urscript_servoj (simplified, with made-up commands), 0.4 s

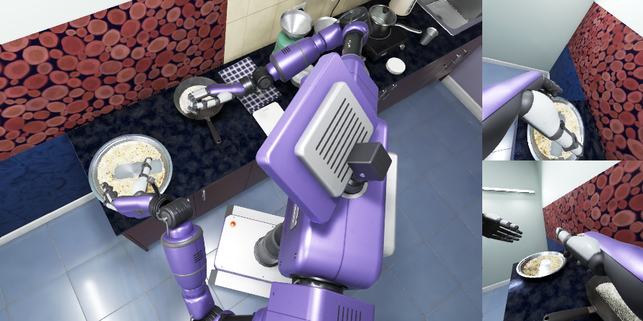R joints -49 77 10 127 76 7 26, 536 -392 201, 26 70 -66, 94 -3 34, 0, tips 112 167 139, 40 141 183, 9 148 195, -23 137 185, -55 120 159. L joints 28 15 -43 122 0 -84 124, 753 -3 316, 47 -75 -46, -70 -64 33, 168, tips 26 18 216, 37 -182 218, 7 -183 219, -22 -184 213, -49 -181 180. Torso joints 708. Camera 319 353 1549, 1 -40 -92, -97 -22 9
right: servoj([-0.8563, 1.3404, 0.1690, 2.2130, 1.3222, 0.1224, 0.4563])
right: rq_move(255)
right: set_thumb([0.112, 0.167, 0.139])
right: set_index([0.040, 0.141, 0.183])
right: set_middle([0.009, 0.148, 0.195])
right: set_ring([-0.023, 0.137, 0.185])
right: set_little([-0.055, 0.120, 0.159])
left: servoj([0.4900, 0.2536, -0.7539, 2.1318, 0.0045, -1.4593, 2.1674])
left: rq_move(0)
left: set_thumb([0.026, 0.018, 0.216])
left: set_index([0.037, -0.182, 0.218])
left: set_middle([0.007, -0.183, 0.219])
left: set_ring([-0.022, -0.184, 0.213])
left: set_little([-0.049, -0.181, 0.180])
set_torso([0.708])

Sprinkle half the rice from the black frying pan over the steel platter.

right: servoj([-0.8953, 1.3933, 0.1560, 2.1967, 1.3694, 0.1592, 0.3648])
right: set_thumb([0.113, 0.167, 0.139])
left: servoj([0.4893, 0.2535, -0.7544, 2.1314, 0.0039, -1.4583, 2.1675])
